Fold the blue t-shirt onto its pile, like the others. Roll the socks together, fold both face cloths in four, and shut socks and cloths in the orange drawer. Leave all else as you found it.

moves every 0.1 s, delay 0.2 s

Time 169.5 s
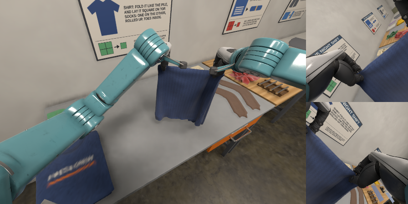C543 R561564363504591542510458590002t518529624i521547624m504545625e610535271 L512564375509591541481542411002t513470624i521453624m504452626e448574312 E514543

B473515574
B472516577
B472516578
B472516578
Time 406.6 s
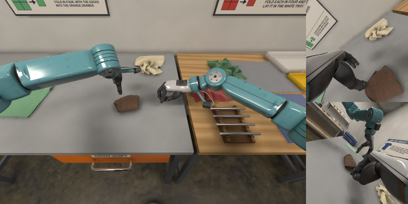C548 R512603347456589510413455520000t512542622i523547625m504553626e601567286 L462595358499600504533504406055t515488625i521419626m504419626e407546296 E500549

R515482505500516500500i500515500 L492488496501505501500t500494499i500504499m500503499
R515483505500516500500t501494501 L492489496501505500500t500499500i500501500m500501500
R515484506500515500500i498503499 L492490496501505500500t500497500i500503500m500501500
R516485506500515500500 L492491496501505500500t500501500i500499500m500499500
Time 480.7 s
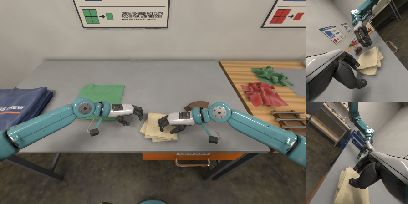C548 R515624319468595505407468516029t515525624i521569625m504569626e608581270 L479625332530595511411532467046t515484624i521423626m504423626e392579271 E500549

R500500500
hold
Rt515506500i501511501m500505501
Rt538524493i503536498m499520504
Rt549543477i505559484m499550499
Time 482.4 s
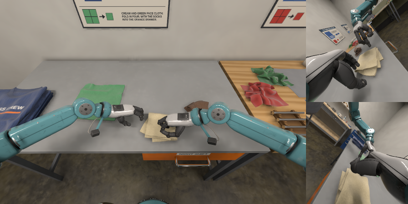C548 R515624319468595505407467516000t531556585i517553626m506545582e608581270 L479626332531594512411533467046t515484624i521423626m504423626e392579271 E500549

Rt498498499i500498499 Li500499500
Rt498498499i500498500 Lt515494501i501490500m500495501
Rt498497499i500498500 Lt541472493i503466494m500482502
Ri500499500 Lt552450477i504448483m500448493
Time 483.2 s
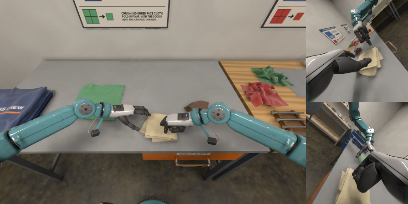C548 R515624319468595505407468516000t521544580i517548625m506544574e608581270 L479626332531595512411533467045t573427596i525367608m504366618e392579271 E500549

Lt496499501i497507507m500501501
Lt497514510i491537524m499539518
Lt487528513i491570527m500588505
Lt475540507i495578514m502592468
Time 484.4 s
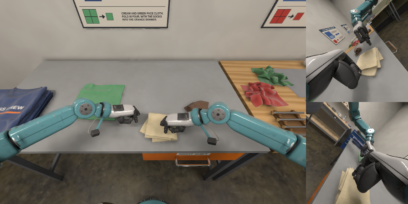C548 R514625319468594506407467517000t521544580i517548625m506544574e608581270 L480626332531594511411533468000t524454581i517449625m506457574e393580271 E500549

R482523496502508508500 L516520496503508492500
R487522497502508507500 L511519497502508493500
R494517498502506505500 L505515499501505495500i500501500
R499514500 L502513499i500502500
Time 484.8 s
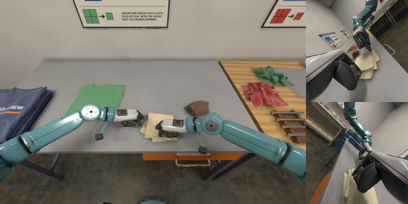C548 R507633317460591511413458525000t521544580i517548625m506544574e604588266 L486633330541591510412542478000t521456580i517452624m506457574e400588270 E500549

R499511500 L501512499501501500500i500501500
R499509500 L500509500i500499500
R500507500 L499507500500500500500
R501505500 L500504500
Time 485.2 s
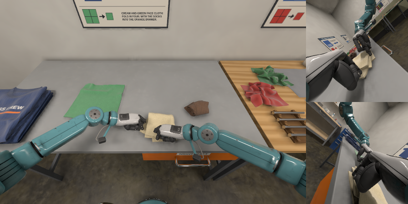C548 R506638317457589514415455527000t521544580i517548625m506544574e603590264 L487638330544589510413545481000t521456580i517453624m506457574e402590269 E500549

L500502500i500498501
hold
hold
L500501500i499498501
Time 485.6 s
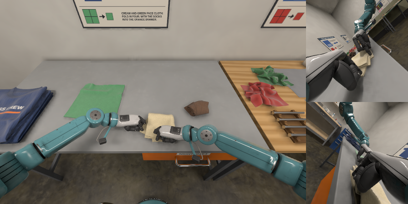C548 R506639317457589514415455527000t521544580i517548625m506544574e603591264 L487640330544589510413545481000t521456580i518454624m506457574e403591269 E500549

R500502500
R499502499
R497502499500500500500 L500501499
R494502499500501501500 L500501497500501499500
R493502499 L500501496
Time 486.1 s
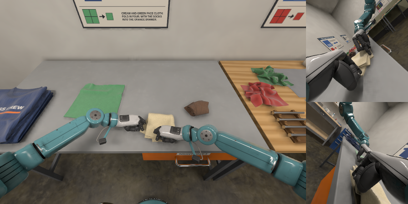C548 R506639317457589514415455527000t521544580i517548624m506544574e603591264 L486640330544589510413545481000t521456580i517452625m506457574e403591268 E500549

R493502498500501500500 L500500496500502499500
R493502498500501500500 L500500497i500501500
R492501498500501501500 L499501497
R492501499 L499501496500501500500
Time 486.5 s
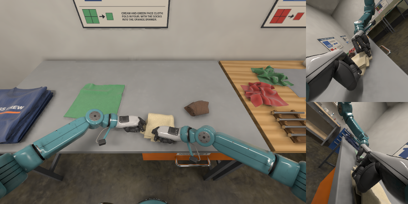C548 R503640317456589515416454528000t521544580i517547624m506544574e601592264 L486640328546589509413546483000t521456580i517451625m506457574e403591268 E500549

R494501499500501500500i500501500 Li500502499
R496501499 L500500498
hold
hold
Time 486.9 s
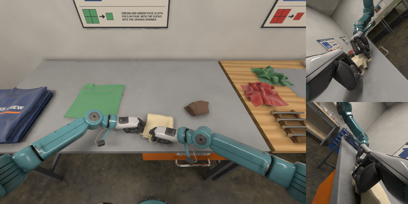C548 R501640317456588516417453529000t521544580i517547624m506544574e600593263 L486640327546589508413546484000t521456580i517452625m506457574e402592267 E500549

L500501500
hold
R499501500 L500501500500501499500i499498501
R498501500500501500500i500499499 L499501499
R496501500i500498499 L499501497500501500500i499497501
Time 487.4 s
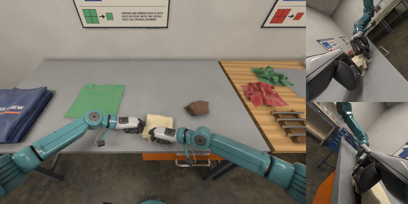C548 R500640316456588516417453530000t521544580i517548624m506544574e599594263 L486640327546588508413547484000t521456580i518454624m506457574e402592267 E500549

R494501499500501501500i501497499 L499501496500502500500
R493501499500501501500i501496499 L499501495500503499500
R493501499500502501500i501496498 L499500494500504499500
R493501499i500496498 L499500494500503499500
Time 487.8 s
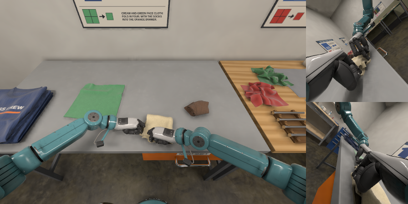C548 R498640316455588517418452531000t521544580i518544623m506544574e598595263 L486640325547588507413548487000t521456580i517451625m506457574e402592266 E500549

R494501499500501500500 L499501496500502499500
R496501499500501500500i500498499 L499501498500502500500
R497501499 L500500499
Ri500498499 Li500501500
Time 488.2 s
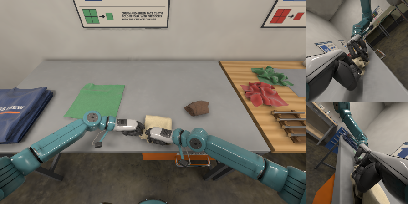C548 R496640316455588518418452532000t521544580i519540621m506544574e596597262 L486640324548587506413549490000t521456580i517451625m506457574e402592266 E500549

hold
hold
R500501499 L500500500i500501500
R500499499 L499499500i500502499
R500496498 L498495500
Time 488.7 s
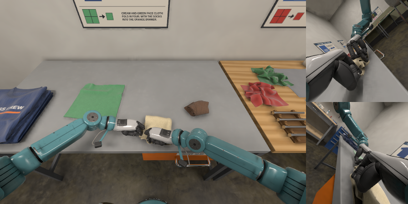C548 R496640316455588518419452532000t521544580i519539620m506544574e595597261 L486640323548588505413548491000t521456580i517451625m506457574e402592266 E500549

R501492498i500498499 L497492500e493494501
R503488499500499499500i500499500 L495488501500497501500e488490501
R506485498499498497500i499507504 L493485502499494504500e484487500
R513480499499497496500i498509505 L488480505499491506500e481482501
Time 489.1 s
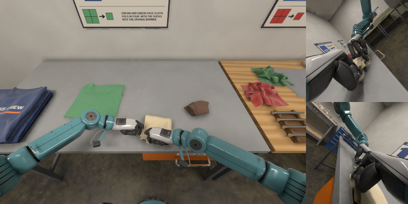C548 R496637315455588518418452533000t521544580i519538620m506544574e596597261 L485638323548588505413548490000t521456580i518455623m506457574e400591266 E500549

R520476499498496496500i499508503 L484476509499490507500
R520478499498496496500 L484478509499491506500
R515484499499497497500i500502501 L488484507499494504500
R508492499i499502501 L493492504
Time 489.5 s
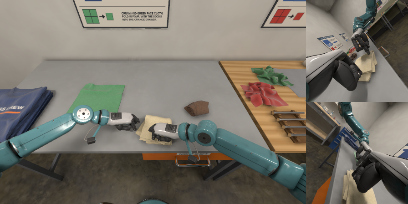C548 R503628314460591513414458529000t521544580i518545624m506544574e603591263 L478628327538592510411539477000t521456580i518455623m506457574e391581267 E500549

R503497500 L498497502
hold
hold
hold
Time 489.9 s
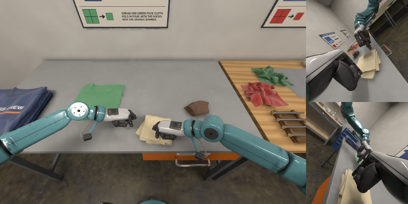C548 R505626314461591513413459528000t521544580i517547624m506544574e605589263 L476626328536593510411538475000t521456580i518455623m506457574e390580267 E500549

Lt499499508i499490503m500500504
Lt498507528i498474505m500498520
Lt495531542i501453503m498478541
Lt495549534i502450499m498445544
Lt496547514i505464496m499447528
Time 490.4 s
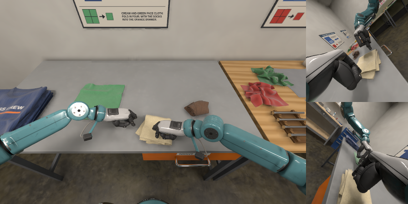C548 R506626314461591513413459528000t521544580i517547624m506544574e605589263 L476626328536593510411538475006t519464609i516432629m505454598e390580267 E500549

Lt499527500i504480495m500460508
Lt500513498m500482500
hold
Lm500497500
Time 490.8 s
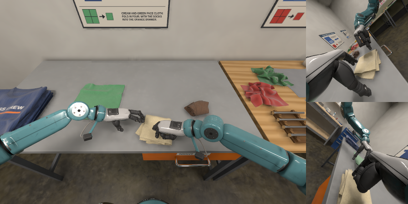C548 R505626314461591513413459528000t521544580i517547624m506544574e605589263 L476626328536593510411538475094t515508623i521400626m504399626e390580267 E500549

hold
hold
R506497501499501499500 L500498503500500499500t500493502i500499500m500502500
R513493501499503498500 L501496507501502497500t500487502i500505500m500508500
R520489502499504497500 L502494510501504496500t500484501i500509500m500512500
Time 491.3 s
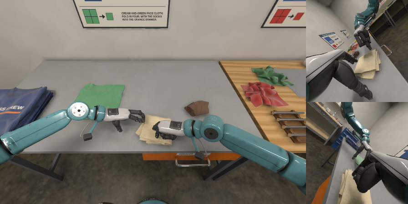C548 R506625314462592512413460529000t521544580i517547624m506544574e606589263 L476626328537592510411538475096t516511623i521399626m504394625e390580267 E500549

R524487502499505497500 L503494512501504495500i500510499m500512500
R526486502499506497500 L503494513501504494500t499491499i500509499m500512500
R525487502498506497500 L503496512501505494500t499489500i500510500m500512500
R523489503498506497500 L503497511501505494500t500487500i500512500m500512500
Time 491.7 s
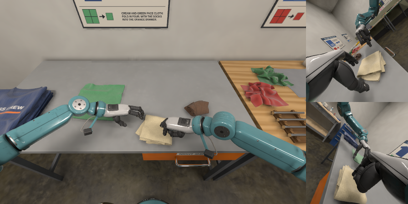C548 R516620315467593514414464536000t521544580i517547624m506544574e612584260 L478623333544589509413545480070t515495624i521411625m504409625e394582269 E500549

R521492503499506497500 L503497510502504494500t500495500i500511500m500512500
R519495502499505497500 L502498509501504495500t500497500i500505500m500505500
R518497502499504497500 L503500508501503496500t500498500i500503500m500504500
R518498503499504498500 L504500507501502497500t500497500m500502500
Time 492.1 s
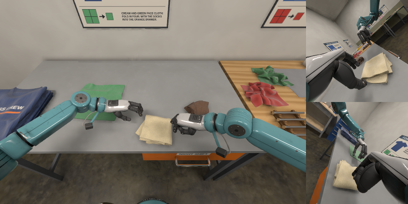C548 R526617316472595514416468544000t521544580i517547624m506544574e618579257 L479622337552585507416552487047t515485624i521424625m504422626e399585272 E500549

R517499503499504499500 L503501506500502497500t500498500i500503500
R516499503499503499500 L503502506t501491499i500507499m500504499
R516499503499503499500 L503503506500501498500t500499500i500499500m500501500
R516499504499503498500 L503503506501501497500i500498500
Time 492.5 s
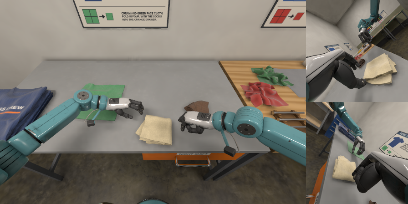C548 R533616317475596514417471549000t521544580i517547624m506544574e621575255 L481622340556583506418556490040t515481624i521427625m504425625e403586275 E500549

R516499503499503498500 L503503506501501497500
R515499503499503499500 L503504506500502498500i500499500m500499500
R514500503499503499500 L503504506500502498500
R513500504499503499500 L503505505500501498500
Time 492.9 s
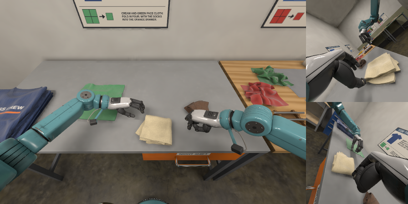C548 R540616319478596514419474553000t521544580i517547624m506544574e624572253 L482623342559580506420559492041t515481624i521425625m504425625e408587277 E500549

R513499504499503498500 L503506504500501498500
R512499503499503498500 L503507504500502497500
R511499503499503499500 L503507504500502497500
R510500503499503499500 L503508503501501498500
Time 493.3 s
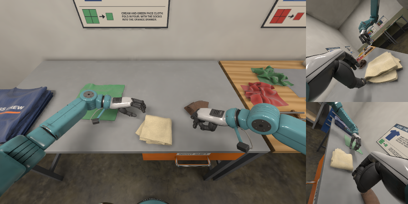C548 R545615320480597514421476557000t521544580i517547624m506544574e626569252 L483626344562578504422562494041t515481624i521425625m504425625e413588279 E500549

R509500504499503499500 L503509503501501498500
R508500504499503499500 L503510502500501498500
R507499504500503499500 L503510502500501498500
R505500503500503498500 L502509501500501498500
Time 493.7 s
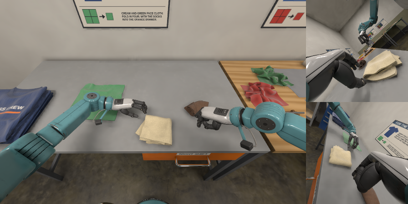C548 R549615321482597513423478560000t521544580i517547624m506544574e627568251 L485629345565576503424565496041t515481624i521425625m504425625e416588281 E500549

R503500502 L501507500500501499500
hold
hold
L500500500500500500500
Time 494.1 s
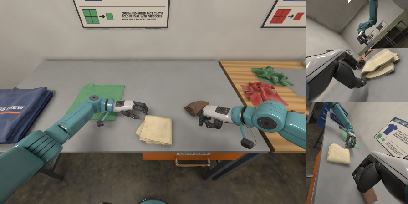C548 R551615322484598513425479562000t521544580i517547624m506544574e627567251 L485632345567575502426567497041t515481624i521425625m504425625e421588283 E500549

hold
L501500501t500502500i500498500m500498500
L503502502
L505503504t500502500
L508504507
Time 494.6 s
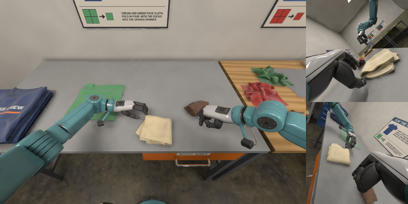C548 R551615322484598513425479562000t521544580i517547624m506544574e627567251 L486632346567574502426567497044t515483624i521424625m504423625e422588283 E500549

L510504508
L511504507
L511503505
L511502503
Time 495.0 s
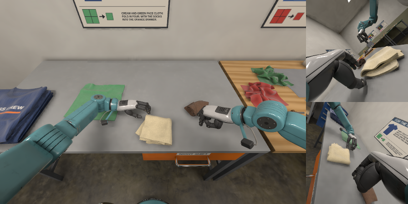C548 R551615322484598513425479562000t521544580i517547624m506544574e627567251 L490634349567574502426567497045t515483624i521423625m504423625e429586288 E500549

L511501502
L510501502
L510500501
L509500501
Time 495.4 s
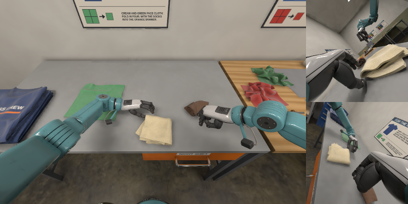C548 R551615322484598513425479562000t521544580i517547624m506544574e627567251 L494635350567574502426567497045t515483624i521423625m504423625e435584290 E500549

L507500500
L505498498500500499500
L503496496
L502494495500500499500
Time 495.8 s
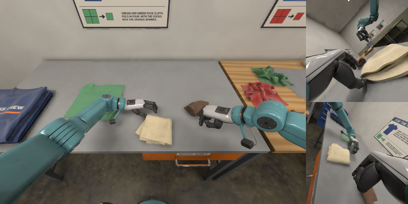C548 R551615322484598513425479562000t521544580i517547624m506544574e627567251 L497635350567574502426567497046t515483624i521423625m504423625e436584290 E500549

L502493494
L501494494500500499500e486505493
L500494494500500498500e487504494
L501494494
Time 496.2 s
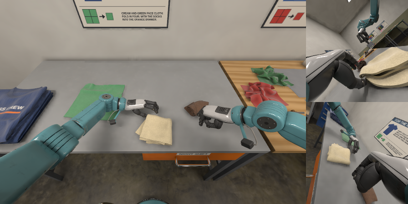C548 R551615322484598513425479562000t521544580i517547624m506544574e627567251 L498632347568574502426568497046t515484624i521423625m504423625e430588286 E500549

L501494494
L501496494500500499500
L500497496
L500498498
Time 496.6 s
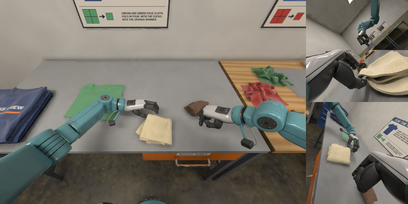C548 R551615322484598513425479562000t521544580i517547624m506544574e627567251 L499629345569572502428569497046t515484624i521423625m504423625e426589283 E500549

hold
hold
L501500501
L502499502
L503499504
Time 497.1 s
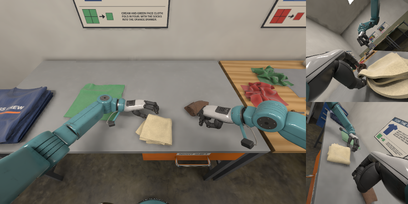C548 R551615322484598513425479562000t521544580i517547624m506544574e627567251 L499629344569572503428569497046t515484624i521423625m504423625e426590283 E500549

L503499505
L503498505
L503498504
L503499503
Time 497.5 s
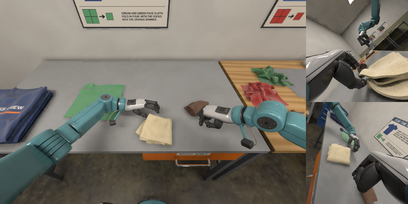C548 R551615322484598513425479562000t521544580i517547624m506544574e627567251 L500628346569572502428569497046t515484624i521423625m504423625e428588285 E500549

L502499503
hold
hold
hold
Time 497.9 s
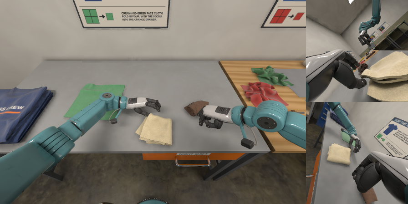C548 R551615322484598513425479562000t521544580i517547624m506544574e627567251 L501628347569572502428569497046t515484624i521423625m504423625e429588286 E500549

L502500497500501500500
L504501495500502499500
L504501492500503499500
L503501490500503499500
L501502489500502499500
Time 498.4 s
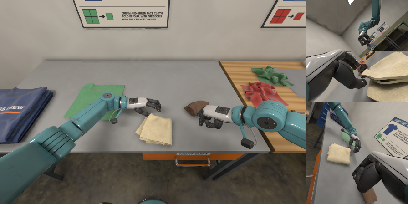C548 R551615322484598513425479562000t521544580i517547624m506544574e627567251 L502628346570572501428570498046t515484624i521423625m504423625e430588286 E500549

L500502488500502499500
L499501488
L497501488500502500500
L496501490
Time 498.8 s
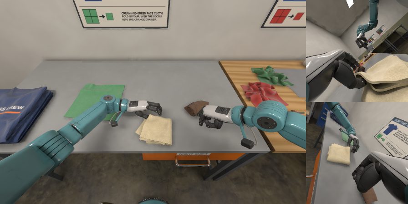C548 R551615322484598513425479562000t521544580i517547624m506544574e627567251 L502628341571571499429571501046t515484624i521423625m504423625e427591282 E500549

L497501493
hold
hold
hold
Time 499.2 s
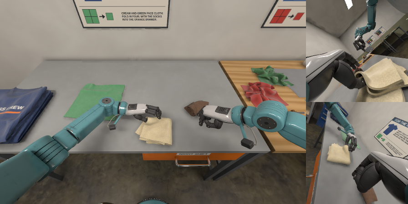C548 R551615322484598513425479562000t521544580i517547624m506544574e627567251 L501629337571571498429571502046t515484624i521423625m504423625e425592280 E500549

hold
L498500499500501500500
L496500497500502500500
L494500496500502500500
L494501495500502500500
L495501494500502500500
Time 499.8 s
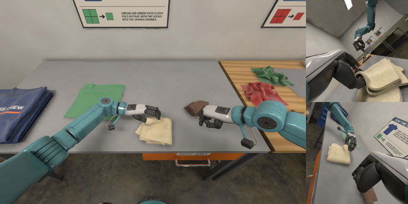C548 R551615322484598513425479562000t521544580i517547624m506544574e627567251 L500629336571571497429571503046t515484624i521423625m504423625e424592280 E500549

L496500494500502500500
L496500493500502500500
L497500492500502500500
L498500491
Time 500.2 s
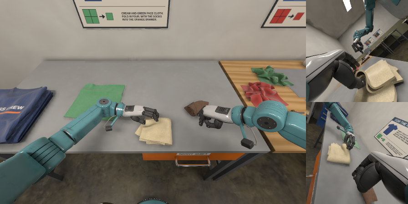C548 R551615322484598513425479562000t521544580i517547624m506544574e627567251 L498629334571571495429571505046t515484624i521423625m504423625e422592279 E500549

L498500492500501500500
L498500493500501500500
L499499495e495499499
L500500497e496498501
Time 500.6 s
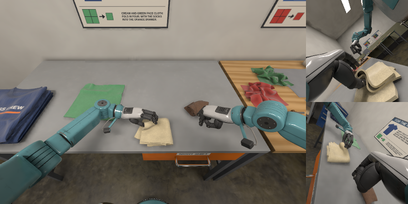C548 R551615322484598513425479562000t521544580i517547624m506544574e627567251 L497629331570571494430571507046t515484624i521423625m504423625e420593277 E500549

Le499499501
hold
hold
hold
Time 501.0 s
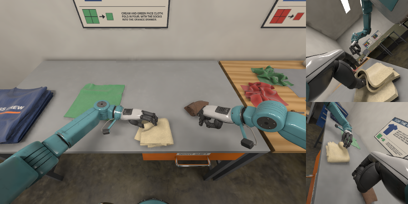C548 R551615322484598513425479562000t521544580i517547624m506544574e627567251 L497629329570571493430571507046t515484624i521423625m504423625e418593277 E500549

L500499502500498500500t500497500i500503500m500503500
L500498504500495500500t500494500i500505500m500505500
L499499504i500505500m500505500
L499501503t500495500i500505500m500505500
L499502503500499501500t500496500i500505500m500505500
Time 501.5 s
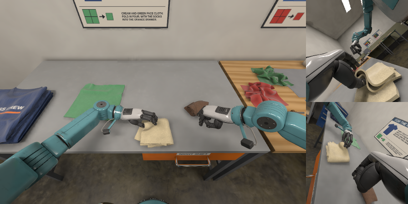C548 R551615322484598513425479562000t521544580i517547624m506544574e627567251 L497629330570571496429571504038t515480624i521427625m504426625e417594276 E500549

L499502502t500496500i500505500m500505500
L498502502500500501500t500496500i500505500m500505500
L499502502t500495500i500505500m500505500
L499502502t500495500i500505500m500505500
